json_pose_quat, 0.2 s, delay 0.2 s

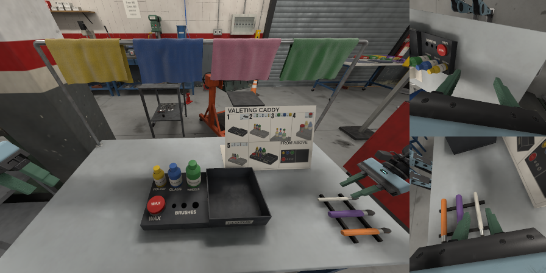R 439 -547 879, -1 64 -77, 100 0 -1, 35. L 417 410 1022, 1 -36 -93, 0 93 -36, 75. Base. Camera 194 -5 1337, 79 -4 -62, -5 -100 0
{"right": {"position": [0.439, -0.547, 0.879], "rotation": [0.244, -0.666, -0.665, -0.236], "gripper": 0.035}, "left": {"position": [0.417, 0.410, 1.022], "rotation": [0.004, 0.001, 0.983, -0.182], "gripper": 0.075}, "base": [0.000, 0.000, 0.000]}

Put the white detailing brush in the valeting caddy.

{"right": {"position": [0.437, -0.548, 0.845], "rotation": [0.243, -0.669, -0.662, -0.237]}}
